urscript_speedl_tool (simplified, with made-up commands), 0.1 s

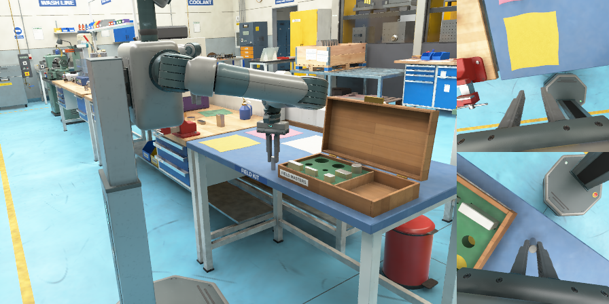R 165 518 1534, 0 100 0, -85 0 52, 19. L -181 318 1923, 0 100 0, 54 0 -84, 41. Base. Camera 566, -2 30 96, 100 5 0

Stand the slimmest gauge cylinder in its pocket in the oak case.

right: speedl(in_tool([0.006, -0.004, -0.040, 0.00, 0.00, 0.00]), a=5)
right: rq_move(252)
left: speedl(in_tool([0.000, 0.000, 0.000, 0.00, 0.00, 0.00]), a=5)
left: rq_move(174)
set_base([0.000, 0.000, 0.00])
